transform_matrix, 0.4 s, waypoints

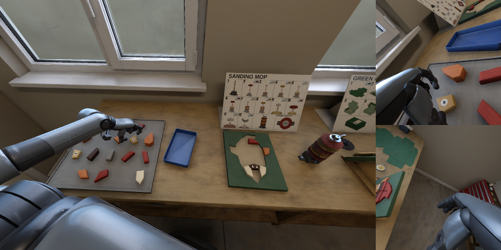R 488 -586 1264, -12 21 -97, -13 -97 -19, 96, tips 17 -13 122, 29 106 123, 6 107 125, -18 107 121. L 441 464 824, 0 0 -100, -92 40 0, 30, tips 17 -15 108, 27 -78 109, 6 -44 75, -13 -40 67. Base. Head 22 48. Camera 123 30 1423, 62 25 -74, 37 -93 0
right matrix: 0.984 -0.131 -0.124 0.488 -0.103 -0.972 0.210 -0.586 -0.148 -0.194 -0.970 1.264; gripper: 0.096; thumb: 0.017 -0.013 0.122; index: 0.029 0.106 0.123; middle: 0.006 0.107 0.125; ring: -0.018 0.107 0.121
left matrix: -0.396 -0.918 0.000 0.441 -0.918 0.396 -0.001 0.464 0.001 0.000 -1.000 0.824; gripper: 0.030; thumb: 0.017 -0.015 0.108; index: 0.027 -0.078 0.109; middle: 0.006 -0.044 0.075; ring: -0.013 -0.040 0.067
base: 0.000 0.000 0.000
head: 0.384 0.839

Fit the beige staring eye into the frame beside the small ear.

left matrix: -0.395 -0.919 -0.001 0.441 -0.919 0.395 0.002 0.464 -0.002 0.002 -1.000 0.817; thumb: 0.017 -0.016 0.108; index: 0.027 -0.076 0.109; middle: 0.006 -0.043 0.075; ring: -0.013 -0.040 0.066
head: 0.382 0.839
